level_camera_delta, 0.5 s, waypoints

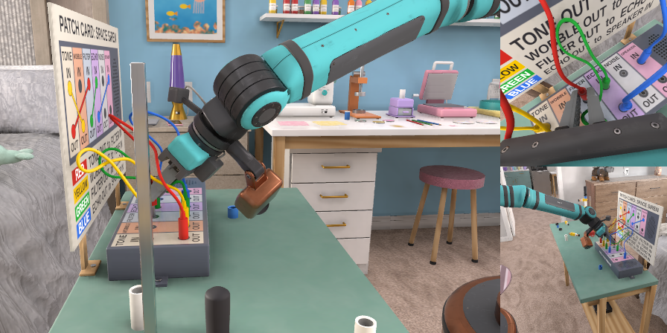R -147 205 668, -66 72 21, 30 0 95, 13. Camera 300, 0 24 97, 100 -1 0

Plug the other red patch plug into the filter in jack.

R500523500500500500487
